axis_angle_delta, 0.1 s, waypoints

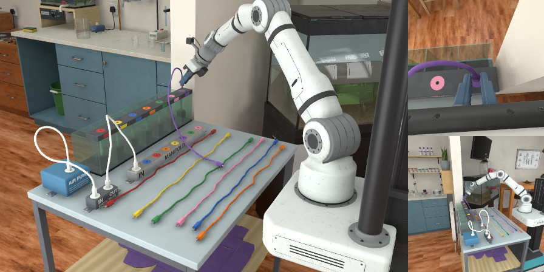R 790 -362 187, 63 0 -78, 0 -100 0, 13. Camera -60 984 671, 44 -79 -42, -87 -50 2

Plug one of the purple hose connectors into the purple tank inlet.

position: 0.2 0.0 -0.5; rotation: 0.36 -0.93 -0.12 1.2; gripper: 0.0
